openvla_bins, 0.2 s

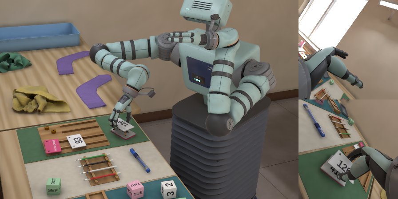R -109 95 1668, -5 90 43, -71 27 -65, 51, tips 13 7 105, 18 71 105, 3 71 105. L 79 -212 1396, -98 -12 18, 21 -24 95, 81, tips 13 10 103, 18 -89 104, 3 -89 105. Base. Camera 868, 4 -90 -44

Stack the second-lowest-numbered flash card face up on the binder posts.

131 131 132 129 128 127 116 128 128 128 128 128 128 128 128 128 128 128 128 128 128 128 255 128 128 128 128 128 128 128 128 128 128 128 128
